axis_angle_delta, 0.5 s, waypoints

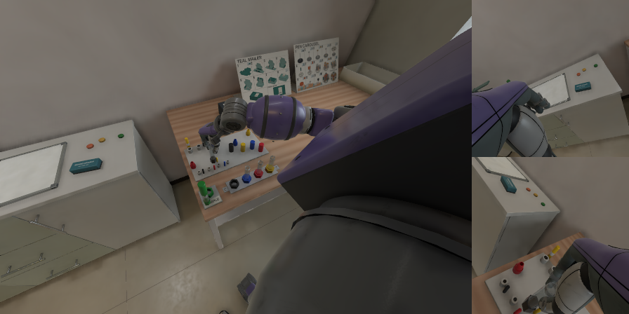R 466 -281 130, 2 0 -100, 99 13 2, 7, tips 15 30 124, 15 61 125, 6 44 66, -10 42 57. L 446 265 445, 0 0 -100, -100 0 0, 96, tips 15 12 123, 21 -106 124, 4 -106 125, -13 -107 122. Base. Head -45 50. Camera 103 -55 577, 45 -45 -77, -71 -71 0

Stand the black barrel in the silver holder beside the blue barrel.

right position: -11.4 -0.3 -0.7; rotation: 0.01 -0.03 -1.00 10.1; gripper: 0.0; thumb: 0.1 1.4 -0.4; index: 0.2 -1.3 -0.4; middle: 0.0 0.1 -0.3; ring: 0.0 0.1 -0.1
left position: 0.0 0.0 0.0; rotation: 0.73 -0.68 0.08 0.1
base: 0.0 0.0 0.0
